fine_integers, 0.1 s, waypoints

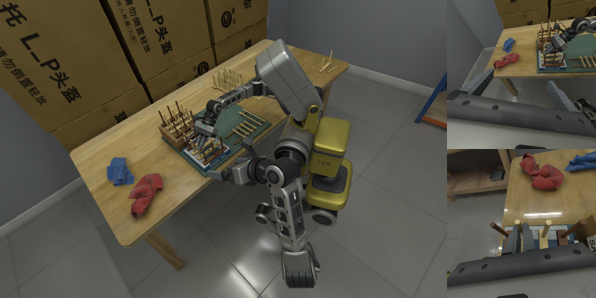R 484 130 118, 15 75 -64, 98 -19 0, 7. L 204 335 347, 85 -16 -50, -37 -86 -36, 110. Base. Camera -46 695 912, 38 -56 -74, -89 -43 -13
48377,13026,11789,-18859,-15608,-8802,744,20436,33513,34715,-24932,7904,-15071,11000,0,0,0

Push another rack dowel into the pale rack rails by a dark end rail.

48430,13138,10545,-18960,-15559,-8763,44,20474,33518,34673,-24937,7901,-15069,11000,65,-2,6
